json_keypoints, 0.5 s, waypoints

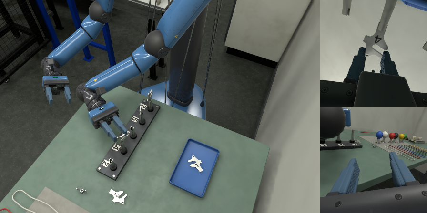R 584 -143 77, 48 87 6, 80 -47 37, 57. L 578 169 130, 26 96 0, -96 26 -11, 31. Base. Camera 827 521 869, -47 -34 -82, -59 80 0
{"right": {"points": [525.6, -247.8, 70.4, 552.8, -125.0, 63.0, 614.5, -161.1, 91.8]}, "left": {"points": [546.2, 53.5, 130.2, 553.4, 175.9, 127.0, 602.4, 162.5, 132.6]}, "base": [0.0, 0.0, 0.000]}

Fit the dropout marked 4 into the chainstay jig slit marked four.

{"right": {"points": [525.5, -247.8, 70.6, 552.6, -124.9, 63.3, 614.4, -161.0, 92.1]}, "left": {"points": [546.9, 53.2, 128.1, 541.5, 179.1, 123.7, 615.5, 158.9, 132.1]}, "base": [0.1, 0.0, 0.000]}
